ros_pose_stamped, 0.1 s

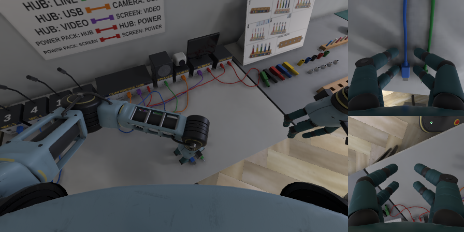R 290 -373 190, 1 0 -100, 0 100 0, 27, tips 18 -21 131, 19 22 131, -19 22 131, -19 -22 131. L 265 -59 15, 0 0 -100, 54 -84 0, 24, tips 18 20 131, 19 -20 131, -19 -20 131, -19 21 131. Base. Head 0 60. Camera 118 -2 571, 50 0 -87, 0 -100 0
right_pose: {position: {x: 0.2896, y: -0.3726, z: 0.1904}, orientation: {x: 0.001, y: 1.000, z: 0.002, w: 0.004}}
right_gripper: {position: 0.0270}
right_thumb: {thumb_x: 0.0185, thumb_y: -0.0213, thumb_z: 0.1309}
right_index: {index_x: 0.0186, index_y: 0.0219, index_z: 0.1310}
right_middle: {middle_x: -0.0186, middle_y: 0.0216, middle_z: 0.1307}
right_ring: {ring_x: -0.0186, ring_y: -0.0216, ring_z: 0.1309}
left_pose: {position: {x: 0.2649, y: -0.0588, z: 0.0146}, orientation: {x: -0.959, y: -0.283, z: -0.001, w: 0.001}}
left_gripper: {position: 0.0242}
left_thumb: {thumb_x: 0.0184, thumb_y: 0.0204, thumb_z: 0.1309}
left_index: {index_x: 0.0186, index_y: -0.0200, index_z: 0.1309}
left_middle: {middle_x: -0.0186, middle_y: -0.0200, middle_z: 0.1308}
left_ring: {ring_x: -0.0186, ring_y: 0.0210, ring_z: 0.1308}
base: {forward: 0.0000, left: 0.0000, turn_left: 0.000}
head: {pan: -0.001, tilt: 1.049}

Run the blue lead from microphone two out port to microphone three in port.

right_pose: {position: {x: 0.2897, y: -0.3725, z: 0.1903}, orientation: {x: 0.001, y: 1.000, z: 0.002, w: 0.004}}
right_thumb: {thumb_x: 0.0185, thumb_y: -0.0221, thumb_z: 0.1308}
right_index: {index_x: 0.0186, index_y: 0.0222, index_z: 0.1309}
right_ring: {ring_x: -0.0186, ring_y: -0.0221, ring_z: 0.1310}
left_pose: {position: {x: 0.2630, y: -0.0589, z: 0.0133}, orientation: {x: -0.959, y: -0.282, z: 0.000, w: 0.000}}
left_gripper: {position: 0.0164}
left_thumb: {thumb_x: 0.0184, thumb_y: 0.0164, thumb_z: 0.1309}
left_index: {index_x: 0.0186, index_y: -0.0150, index_z: 0.1309}
left_middle: {middle_x: -0.0186, middle_y: -0.0168, middle_z: 0.1309}
left_ring: {ring_x: -0.0186, ring_y: 0.0170, ring_z: 0.1308}
base: {forward: 0.0001, left: 0.0001, turn_left: 0.000}
head: {pan: -0.001, tilt: 1.047}
